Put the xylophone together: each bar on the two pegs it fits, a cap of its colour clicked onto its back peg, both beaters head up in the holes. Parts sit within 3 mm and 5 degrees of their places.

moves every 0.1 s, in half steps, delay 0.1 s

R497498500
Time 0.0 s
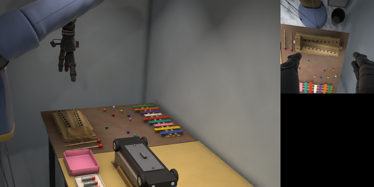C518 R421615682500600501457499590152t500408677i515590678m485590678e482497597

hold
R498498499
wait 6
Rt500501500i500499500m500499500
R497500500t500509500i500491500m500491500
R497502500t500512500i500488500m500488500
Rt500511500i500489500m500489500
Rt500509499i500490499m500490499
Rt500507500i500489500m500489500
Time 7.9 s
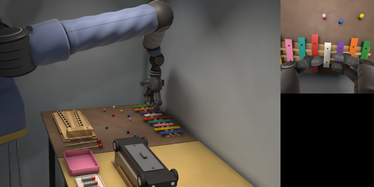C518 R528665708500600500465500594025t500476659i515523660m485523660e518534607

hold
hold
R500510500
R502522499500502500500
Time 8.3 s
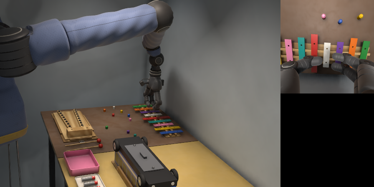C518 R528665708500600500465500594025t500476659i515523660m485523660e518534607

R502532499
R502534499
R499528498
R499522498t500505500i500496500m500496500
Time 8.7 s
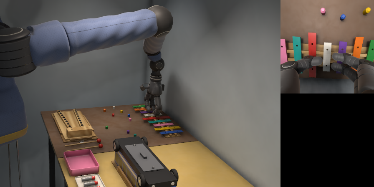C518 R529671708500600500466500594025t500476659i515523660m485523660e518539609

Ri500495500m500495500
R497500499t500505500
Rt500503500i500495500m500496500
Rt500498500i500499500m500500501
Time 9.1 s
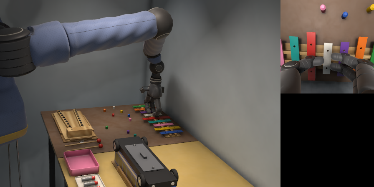C518 R529674708500600500466500594016t500480659i515519660m485519660e518541609

Rt500501498i500498499m500498499
R497496499
R497478499t500503499i500498499m500497499
R497456499i500497499
R492438497t500504498e497468497
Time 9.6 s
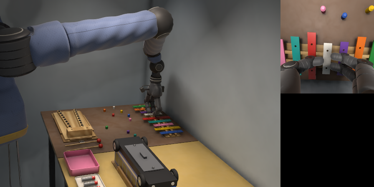C518 R529673708500600500466500594016t500479658i515518660m485518660e518541608

R485436491499500498500t500505498i500496499m500496499e495462498
R470442483497500497500e496466495
R449458470495500498500t500506497i500495498m500495498e499472492
R425478457494500496500t500507497i500494498e500478491
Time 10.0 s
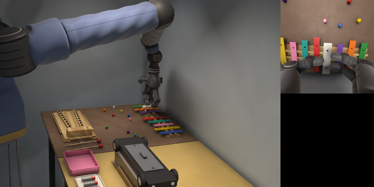C518 R525660705501600499466501594015t500480659i515518660m485518660e519532606

R405492446491500495500e499482494
R390498438490498493500t500508496i500493497m500494497e497488499
R383500432489498494500e494488505
R380502429489500494500t500509495i500492496m500493497e490492511
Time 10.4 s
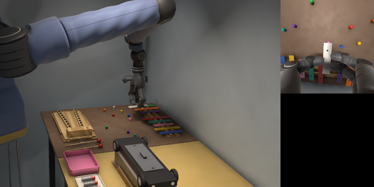C518 R508659696505600495465506594015t500480659i515517661m485518660e519526603

R381502431489500494500e486494517
R381502431489500494500e479496527
R381500431489500494500e476498533
R381500431489500494500e471496537
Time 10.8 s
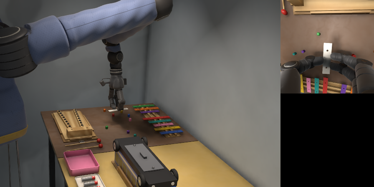C518 R480660679510599488466515593015t500480659i515517660m485517660e516523605

R382502433489500494500e447470553
R384502434489500494500e442466555
R390500438489500496500e449486552
R407502446492500497500e461508544
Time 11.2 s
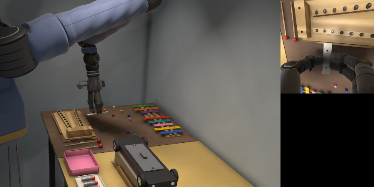C518 R456660665515597482466523591015t500480659i515517660m485517660e507518615

R425504457492500497500e469512538
R450508472e478516528
R472510486
R486508493
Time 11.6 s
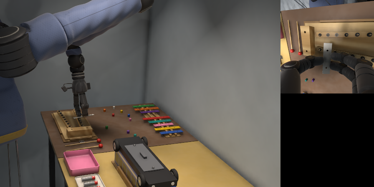C518 R443662657517596478467527590015t500480659i515517660m485517660e500519623

R494502496498500501500
R496498500
hold
R497498497
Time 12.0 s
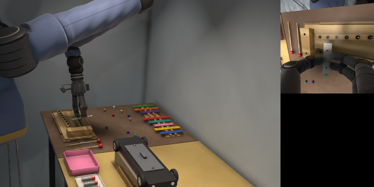C518 R442663657517596477467527590015t500480659i515517660m485517660e499520624

R493498484
R487500466
R480502452499502498500
R479506448
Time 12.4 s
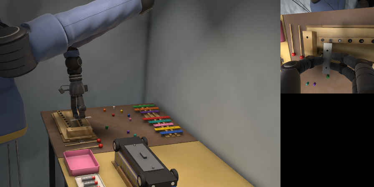C518 R441663652517596477467527590015t500480659i515517660m485517660e500520623

R483512462e506510499
R491520480e505514502
R495522494e502520505
R497522499e504520505
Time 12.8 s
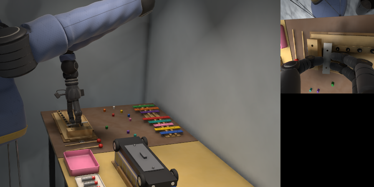C518 R438667645517596477468528590015t500480659i515517660m485517660e501523623

R497512499
hold
hold
hold
hold
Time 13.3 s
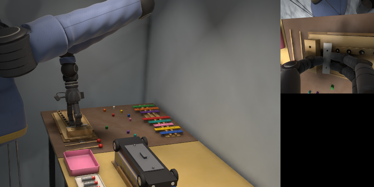C518 R438669645517596477468528590015t500480659i515517660m485517660e500525624

hold
R498500501
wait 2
Rt500510494
hold
Rt500508496i500494498m500495498
Rt500503498i500498499m500498499
Rt500499500i500501500m500501500
Rt500497500i500502500m500502500
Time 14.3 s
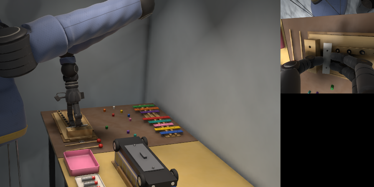C518 R438669645517596477467528590015t500479660i515517660m485517660e501525624

Rt500496500i500504500m500504500
Rt500497500
Rt500500499
hold
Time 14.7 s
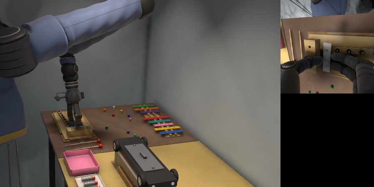C518 R438669645517596477468528590021t500476660i515520660m485520660e500525624

R499494498
R500478500
R508460503503500501500t500499500i500502500m500502500
R543456513503500503500
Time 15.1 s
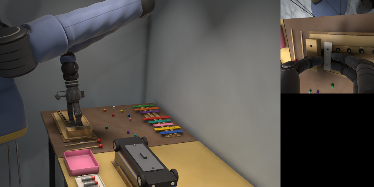C518 R438667645517596477468528590021t500477659i515521660m485521660e501524624

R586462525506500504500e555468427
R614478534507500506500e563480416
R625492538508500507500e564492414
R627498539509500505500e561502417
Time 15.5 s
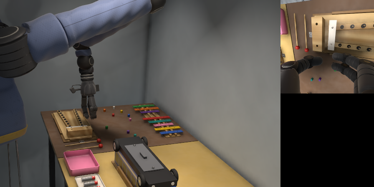C518 R457660651514597481466523591024t500476659i515523660m485523660e511517610

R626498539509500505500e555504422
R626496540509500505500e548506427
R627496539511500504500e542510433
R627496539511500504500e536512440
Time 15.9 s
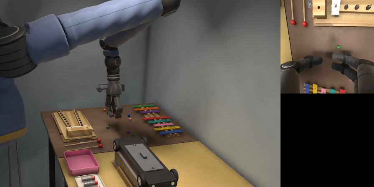C518 R485661659509599486466516593024t500476659i515523660m485523660e522518594

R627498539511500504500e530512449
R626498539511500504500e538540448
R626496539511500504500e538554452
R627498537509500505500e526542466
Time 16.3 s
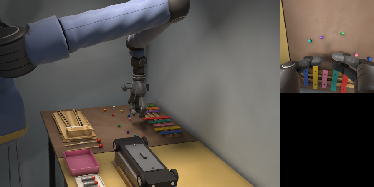C518 R512661667504600493465508593024t500476659i515523660m485523660e529521582

R620498537509500505500e514526483
R603506532508500503500e510528493
R578518526507502501500e512544497
R545526517506500499500e514554496
